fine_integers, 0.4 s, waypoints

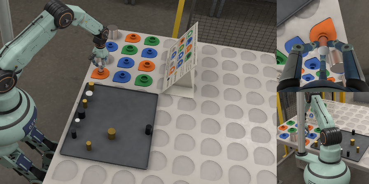R 298 488 70, -1 0 -100, -55 84 0, 25, tips 0 -19 146, 18 11 146, -18 11 146. Base. Camera 643 -792 1292, -5 67 -74, 99 16 7
29815,48839,7015,8979,-30027,43,2475,0,-1908,14577,1805,1051,14585,-1831,1059,14557,0,0,0

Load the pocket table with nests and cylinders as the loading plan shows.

29829,48809,5143,8966,-29962,53,993,0,-608,13977,156,101,13635,-181,159,13607,-8,12,0
